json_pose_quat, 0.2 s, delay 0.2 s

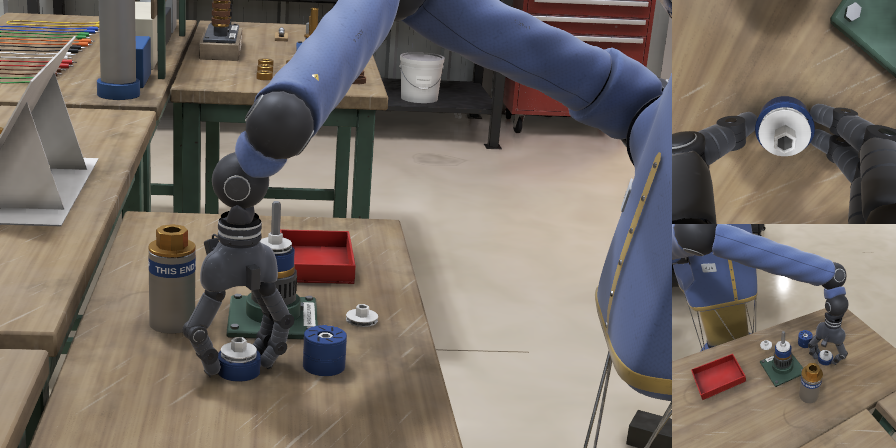R 734 301 24, 0 0 -100, -79 -61 0, 56, tips 0 -40 177, 15 38 178, -15 40 178. Camera 491 1727 750, 7 -94 -34, -99 -9 5
{"arm": {"position": [0.734, 0.301, 0.024], "rotation": [0.001, 0.897, -0.441, 0.000], "gripper": 0.056, "thumb": [0.000, -0.040, 0.177], "index": [0.015, 0.038, 0.178], "middle": [-0.015, 0.040, 0.178]}}

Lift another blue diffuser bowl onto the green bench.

{"arm": {"position": [0.734, 0.302, 0.065], "gripper": 0.072, "thumb": [0.000, -0.048, 0.176], "index": [0.015, 0.047, 0.178], "middle": [-0.015, 0.047, 0.178]}}
